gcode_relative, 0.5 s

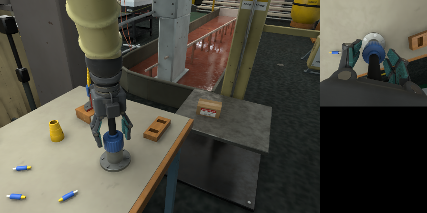R 785 -231 104, 1 -1 -100, -32 -95 0, 70. Camera 346 19 513, 60 -60 -53, -69 -72 4

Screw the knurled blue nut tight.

G91 G1 X-0.8 Y-1.9 Z-0.4 A0.0 B0.5 C45.6 S69.6
